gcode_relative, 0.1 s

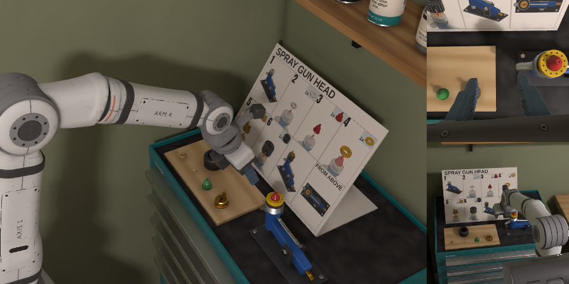R 586 -74 157, 42 -7 -90, -16 -99 1, 47. Camera -67 -661 980, 52 56 -65, 73 -68 1

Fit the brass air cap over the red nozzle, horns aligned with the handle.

G91 G1 X-2.2 Y14.6 Z-16.0 A0.1 B0.1 C1.8 S47.3
